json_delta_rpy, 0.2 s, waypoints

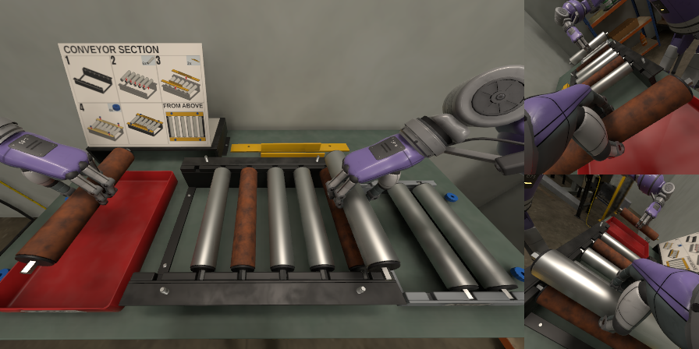R 390 -185 152, -1 -1 -100, -1 100 -1, 39, tips 15 21 124, 23 74 125, 6 74 125, -10 43 56. L 398 354 152, 0 -1 -100, 0 100 -1, 38, tips 15 -20 124, 24 -74 125, 6 -74 125, -10 -43 56. Base. Head 0 47. Camera 185 0 447, 68 0 -73, 0 -100 0

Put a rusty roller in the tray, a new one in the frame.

{"right": {"position": {"x": 3.1, "y": 66.1, "z": 2.0}, "rotation": {"roll": 0.5, "pitch": -0.1, "yaw": -0.1}, "grip": 0.24, "thumb": {"thumb_x": 5.0, "thumb_y": 46.0, "thumb_z": -20.0}, "index": {"index_x": -2.0, "index_y": -23.9, "index_z": -6.9}, "middle": {"middle_x": -0.2, "middle_y": -22.6, "middle_z": -8.8}, "ring": {"ring_x": 0.0, "ring_y": 0.7, "ring_z": 0.1}}, "left": {"position": {"x": -3.0, "y": 60.1, "z": -3.0}, "rotation": {"roll": 0.4, "pitch": 0.1, "yaw": 0.0}, "grip": 0.25, "thumb": {"thumb_x": 5.2, "thumb_y": -44.9, "thumb_z": -19.0}, "index": {"index_x": -3.2, "index_y": 23.7, "index_z": -7.1}, "middle": {"middle_x": -0.8, "middle_y": 22.8, "middle_z": -9.0}, "ring": {"ring_x": 0.0, "ring_y": 0.0, "ring_z": -0.1}}, "base": {"forward": -0.1, "left": -0.1, "turn_left": 0.0}}
